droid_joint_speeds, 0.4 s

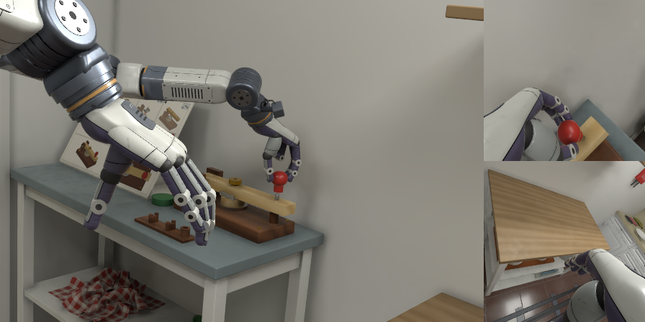R joints -31 118 30 128 -109 52 -113, 488 -282 1161, 0 0 -100, 100 0 0, 96, tips 15 -12 123, 21 106 124, 4 106 125, -13 107 122, -28 104 102. L joints 62 50 -56 65 43 -65 47, 696 482 1021, 0 0 -100, -85 -53 0, 31, tips 15 -23 124, 24 -69 126, 6 -69 125, -10 -43 56, -22 -42 50. Torso joints 811. Base. Camera 562 -963 1409, 3 97 -24, 100 -1 8

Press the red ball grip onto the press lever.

[0.00, 0.00, 0.00, 0.00, 0.00, 0.00, 0.00, 0.00, 0.000, 0.000, 0.000, 0.000, 0.000, 0.000, 0.000, 0.000, 0.000, 0.000, 0.000, 0.000, 0.000, 0.000, 0.000, -0.03, 0.00, 0.00, 0.01, -0.02, 0.02, 0.03, 0.84, 0.000, 0.000, 0.000, 0.000, 0.000, 0.000, 0.000, 0.000, 0.000, 0.000, 0.000, 0.000, 0.000, 0.000, 0.000, 0.000, 0.000, 0.000, 0.000]
